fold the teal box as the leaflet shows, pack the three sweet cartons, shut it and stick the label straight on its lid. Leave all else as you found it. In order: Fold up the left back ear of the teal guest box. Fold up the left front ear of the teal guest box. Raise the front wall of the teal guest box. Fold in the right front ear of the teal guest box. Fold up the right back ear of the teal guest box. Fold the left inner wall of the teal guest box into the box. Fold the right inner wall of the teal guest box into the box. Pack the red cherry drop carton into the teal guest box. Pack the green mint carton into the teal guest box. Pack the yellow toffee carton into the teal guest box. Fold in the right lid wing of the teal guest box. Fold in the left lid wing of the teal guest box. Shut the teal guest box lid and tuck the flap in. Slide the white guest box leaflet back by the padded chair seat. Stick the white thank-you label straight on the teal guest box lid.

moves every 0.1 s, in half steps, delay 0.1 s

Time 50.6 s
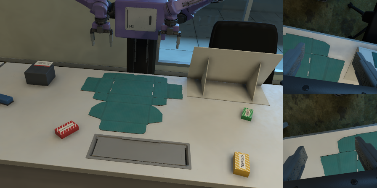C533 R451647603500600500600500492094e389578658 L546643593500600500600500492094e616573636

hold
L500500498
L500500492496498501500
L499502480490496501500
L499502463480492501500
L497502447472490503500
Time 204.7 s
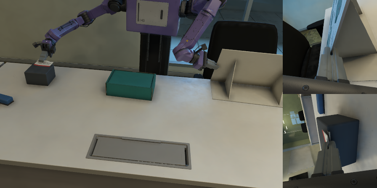C533 R368666580492534406493594535001e408638707 L608653557593537506486550415003e600570591

R505464495507500502500 L424502511e432500492
R505462497503500497500 L424502511e433502494
R504462499502500493500 L424502511e431502497
R504476499503500489500 L422502509e432504501
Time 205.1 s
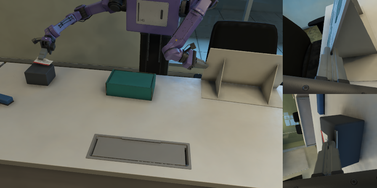C533 R368660579490539408492591540000e404629707 L595653559593537506485550415003e589570589

R499486496 L420502508e433506503
L426502509e437508504
L450502506
hold
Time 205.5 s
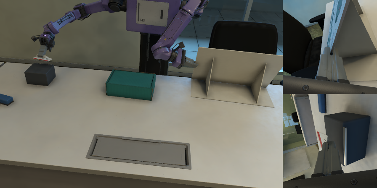C533 R368657579492541409496591541000e403628707 L581653561593537506485550415003e577571590

L494502500
hold
L500502500498498500500
hold
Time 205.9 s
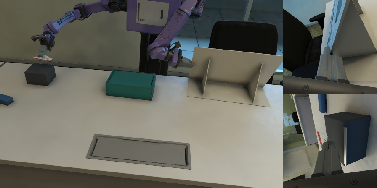C533 R368657579492541409496591541000e403628707 L578653562593537505485550415003e574571590

hold
L500500500500500500500
hold
hold
hold
L500500500
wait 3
R506496500502500500500 L500500500500500500525
R536480495511500495500
R571462488522500488500
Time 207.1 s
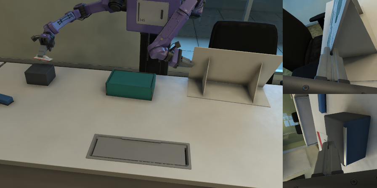C533 R368657579492541409496591541000e403627707 L578653562593537505485550415017e574571590

R600448481529500484500e478442485 L498498499
R608446479531502484500e479452474 L491496498498498500500
R609444481531502484500e480460462 L468488496
R607446481531502484500e478450454 L443478496
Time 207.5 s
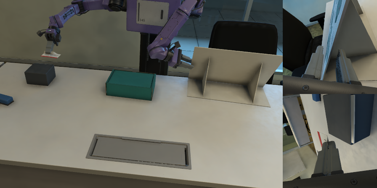C533 R383649576496554416503584554000e400618705 L577653561593537506485550415028e574571590

R607446481529502484500 L428476492500498506500
R607448481529502484500 L427480488498496515496
R609452481525502485500 L431488480496494526500
R611458480523502486500 L434496476494492534500
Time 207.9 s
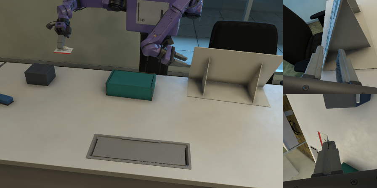C533 R404639572501570429512571570000e395606693 L565648560591542507485548414024e566570593

R611466480518502489500 L433500474493490539500
R611472480515502492500 L433500474492488541495e522506490
R610480478 L432500474492488541500e522508490
R610488478503500497500 L433498472492488541497e522512488
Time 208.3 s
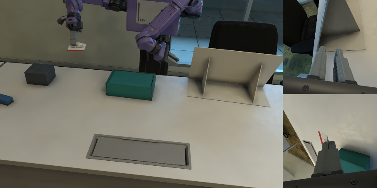C533 R424633568505577437517562577000e395594681 L553648555578562510480540411019e569571591

R610498476498500499500 L433498472492490541500
R609506474494500500500 L433498472492490541500
R609514474488502503500 L431496472492490541500
R611520474485502506500 L431496472492490541495
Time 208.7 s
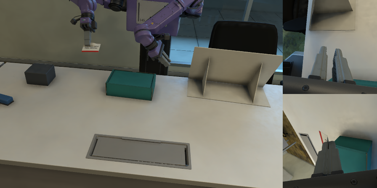C533 R443633564505577436518563576000e398585669 L540648550559580511477531408016e571573590

R610528472480502509500e534464413 L431496470492490543500
R610534470476500510500 L431496470492488543500
R610540470474500511500 L429496471492488541500
R610540470472500511500 L429496471492488541497
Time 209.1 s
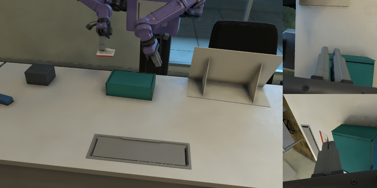C533 R462638558499569427515572568000e405578652 L528647545536593511477521405011e573575588

R610540472470502514500e577504379 L427494471492490541500
R609542472472502511500e582518384 L428492469492490541500
R593554476476500510500e577536398 L428492469492490541500
R568564483481500507500 L429494471492488543495
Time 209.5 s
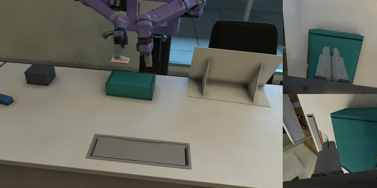C533 R479644554494557418510582557000e415579636 L517646541515598509479512403005e573577588

R537552491 L427492471490488544500e514516490
L431492472491490539500e512520491
L452492481495494528500
hold
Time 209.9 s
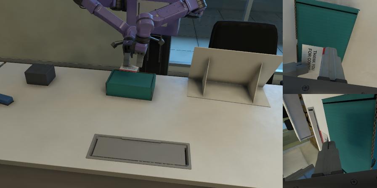C533 R488653551493550414507587550000e424585625 L503644535487599504484502401000e574580586

hold
L500500500498500500500
hold
L500500500
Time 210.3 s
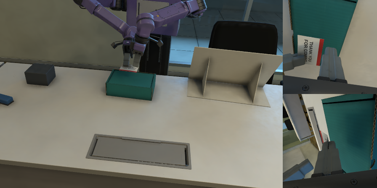C533 R488653552493550414507586550000e424585625 L501644534483598503485500401000e575581586

R500502500 L496504501
R501518489 L483524506502500491500
R503536479500498500500 L468546510501500481500
R502544477500498498500 L456562515502500475500
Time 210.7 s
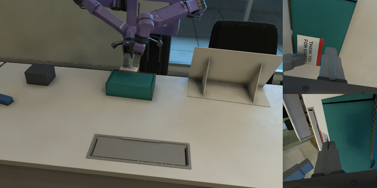C533 R488654551493550414507586550000e424585625 L500645535484599503485501401000e574581586

R500540484 L456566513502500475500
R500532494 L468562512501500481500
R501524498 L482556511503500489500
R502516500 L494552508505500495500
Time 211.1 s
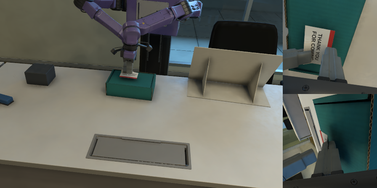C533 R488662548494550414508587550000e426590622 L493657537499600505485505401000e555592589

L499548504
L499540504
L500530502
L500518502
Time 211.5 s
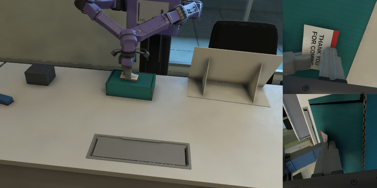C533 R489663548494550414508587550000e427591622 L492665538501600507485507401000e553596590

L500508500500500500500
hold
hold
hold
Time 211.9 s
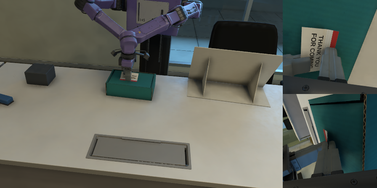C533 R489663548494550414508587549000e427591622 L492666538501600507485507401000e553597590

R500500502500500500512
hold
hold
hold
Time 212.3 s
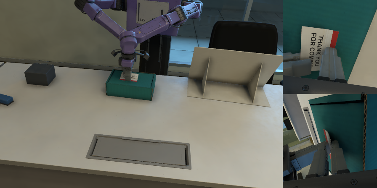C533 R489663548494550413508587549012e427591622 L492666538501600507485507401000e553597590

R501494510 L500506500
R501482529
R487468547502500500509 L500508500498500500500
R463460557506500499500e445472551 L500510500492500500500
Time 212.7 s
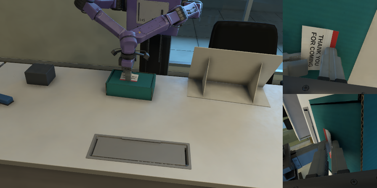C533 R489662550494550414508587549012e426590622 L492666538501600507485507401000e553597590

R433458554512500499517 L500510500488500501500
R410458545514500498500 L500512500484500502500
R397456534516500498522 L502508500488500501500
R391456526516500498500 L504498501
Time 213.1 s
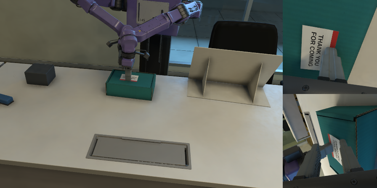C533 R480655560494554416508584554038e415584634 L492666538500600500485500401000e556593589

R409462517514500498500 L519492503
R446476507 L542492504500500500500e550472487
R480490503 L550498504
L538512503
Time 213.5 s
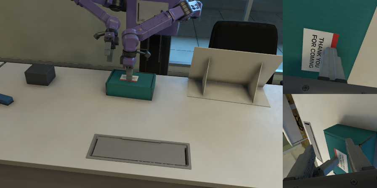C533 R463648564495561421509579561060e404581652 L496666539500600497485497401000e564587587

L517520502
hold
L500508502
L501498506
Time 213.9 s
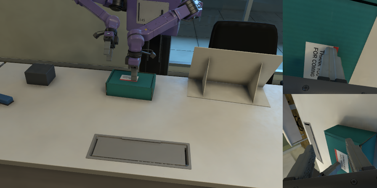C533 R463648564495561421509579561060e404580652 L500667539499600496485496401000e566587586

R501500498 L503494520
L506494542
L506500548
L507512535
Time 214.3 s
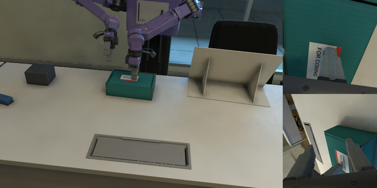C533 R463648563495561421509579561060e404580652 L500666542500600497485497401000e567584586

L502520518
hold
L499508502
L497498503
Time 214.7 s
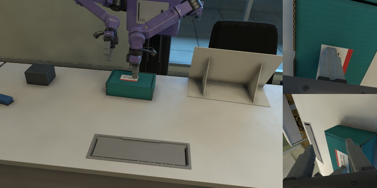C533 R463648564495561421509579561060e404580652 L501667546499600496485496401000e569581587

L483492504
L459492508
L452500508
L465514507
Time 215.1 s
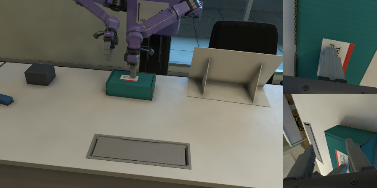C533 R463648563495561421509579561060e404580652 L497666547500600497485497401000e567582587

L486518502e489520497
Re496506501 L498514500
L498508500
L496498501
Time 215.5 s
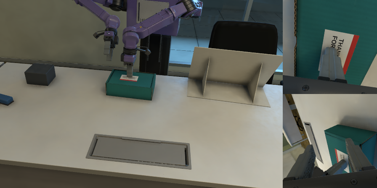C533 R464648564495561421509579560060e404580652 L494667548499600496485496401000e563584588

L482492502
L460492506
L454500507
L467514506
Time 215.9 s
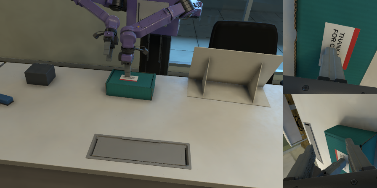C533 R463648563495561421509579561060e404581652 L490666548500600497485497401000e561585588

L484520502
hold
L500508498
L499498496
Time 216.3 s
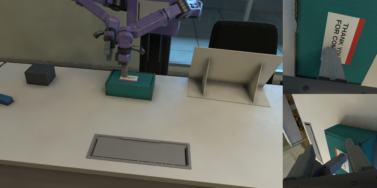C533 R464648564495561421509579560060e404581652 L487667549500600497485496401000e556587590

L497492480
L493490456
L494498452
L496512466
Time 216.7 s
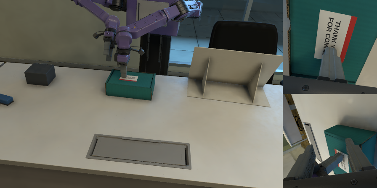C533 R463648564495561421509579561060e404581652 L486666543500600497485497401000e553591590

L498520486
hold
hold
R499502496502500500500
